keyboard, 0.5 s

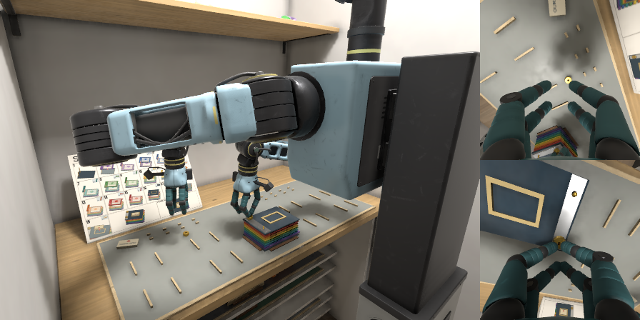R 11 403 761, -6 100 5, -60 0 -80, 3, tips 18 -10 129, 19 9 128, -19 6 131, -19 -4 131. L -195 374 736, 0 100 0, -10 0 99, 24, tips 18 20 131, 19 -20 131, -19 -20 131, -19 20 131. Base. Camera 501, 0 29 96, 100 1 0

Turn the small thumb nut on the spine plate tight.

R> z29 thumb 0 -31 11 index 0 43 20 middle 0 52 24 ring 0 -53 25
